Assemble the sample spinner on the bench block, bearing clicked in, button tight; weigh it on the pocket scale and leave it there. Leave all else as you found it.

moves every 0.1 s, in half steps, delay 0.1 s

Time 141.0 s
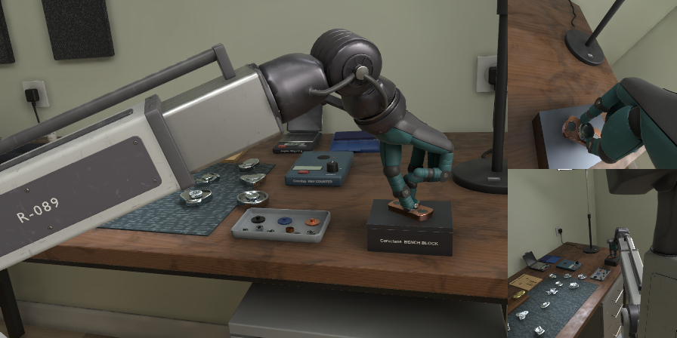C519 R546570418500600500591500542000t503534622i526559622m507537587r491532579l482532570e499527398

Rt512508496i494493497
Rt512509496i495492497
Ri496491498
Rt505498500i497503500
Rt503495500i498505500
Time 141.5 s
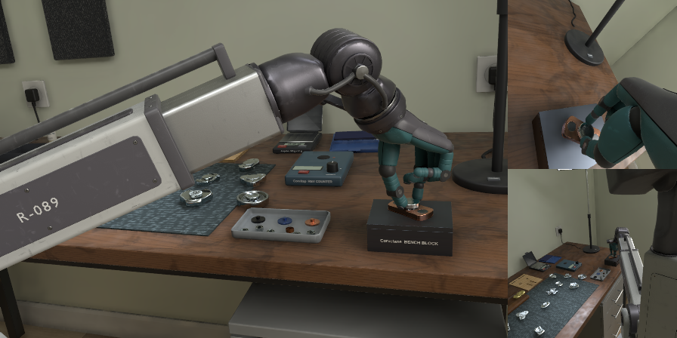C519 R546570418500600500591500542005t513531621i517563622m507537587r491532579l482532570e499527398

Rt501494500i499506500
Rt498495500i502504500
Rt492499500i508501500
Rt486504500i513496500
Rt486507500i514493500
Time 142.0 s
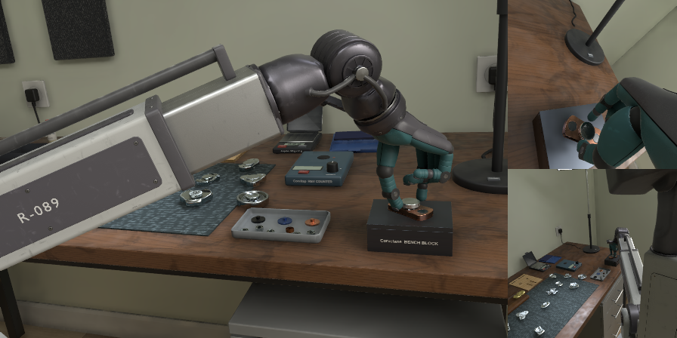C519 R546570418500600500591500542014t512524621i519569622m507537587r491532579l482532570e499527398

Rt491508501i508492500
Rt500509500i500491499
Rt507512499i494489498
Rt510512498i493488497
Rt510507499i495493498
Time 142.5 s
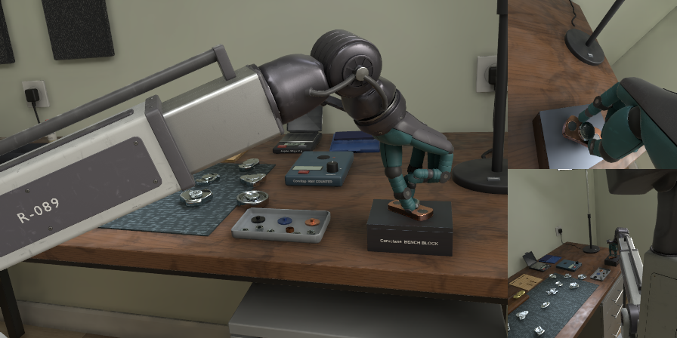C519 R546570418500600500591500542000t500535622i529558622m507537587r491532579l482532570e499527398

Rt511507499
Ri496495498
Rt511507498i495495498
Rt512507497i494495498
Rt513508497i494494498
